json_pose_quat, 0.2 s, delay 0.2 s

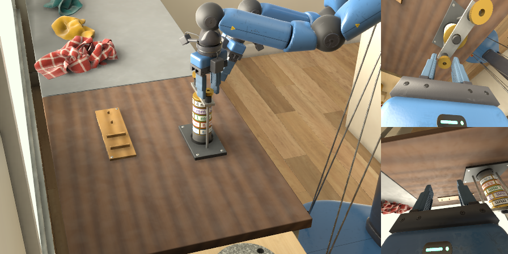R 550 -179 133, 45 3 -89, -6 100 0, 60. L 660 54 208, 0 0 -100, -94 -35 0, 38. Base. Camera 1118 1408 1028, -24 -80 -55, -96 29 0
{"right": {"position": [0.550, -0.179, 0.133], "rotation": [0.234, -0.029, 0.972, 0.007], "gripper": 0.060}, "left": {"position": [0.660, 0.054, 0.208], "rotation": [0.001, 0.822, -0.570, 0.001], "gripper": 0.038}, "base": [0.000, 0.000, 0.000]}

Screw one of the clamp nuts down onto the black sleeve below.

{"right": {"rotation": [0.233, -0.030, 0.972, 0.008]}, "left": {"position": [0.661, 0.054, 0.208], "rotation": [0.001, 0.967, -0.254, 0.001], "gripper": 0.000}}
